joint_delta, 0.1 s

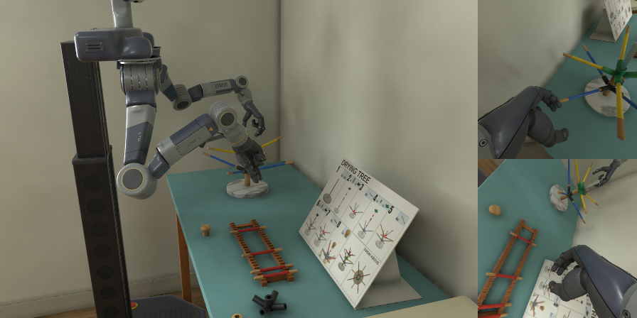R joints 92 32 -79 119 50 -89 -75, 403 -291 245, 37 -35 -86, 30 92 -25, 18, tips 15 30 124, 24 63 125, 6 63 125, -10 40 66, -21 39 60. L joints 56 58 -53 51 73 -86 -39, 523 395 203, -31 -19 -93, -86 48 19, 43, tips 15 -18 125, 24 -76 125, 6 -76 125, -10 -40 66, -21 -39 60. Torso joints 690. Base. Camera 158 -1484 718, 15 94 -32, 99 -17 -3

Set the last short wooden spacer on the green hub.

R539501543437534511483499t500500500i500500500m500500500l500500500 L500500500500500500500499t500500500i500500500m500500500r500500500l500500499 B500500500
